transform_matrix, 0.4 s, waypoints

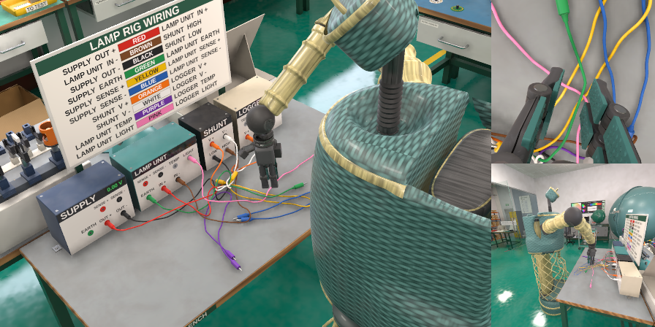R 533 -253 854, -6 -3 -100, -52 86 0, 30. Base. Camera -321 911 2064, 50 -61 -62, -81 -58 -8
matrix: -0.854 -0.518 -0.056 0.533 -0.517 0.855 -0.034 -0.253 0.065 0.000 -0.998 0.854; gripper: 0.030
base: 0.000 0.000 0.000

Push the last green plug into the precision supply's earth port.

matrix: -0.606 -0.795 -0.032 0.497 -0.793 0.607 -0.043 -0.304 0.054 0.000 -0.999 0.837
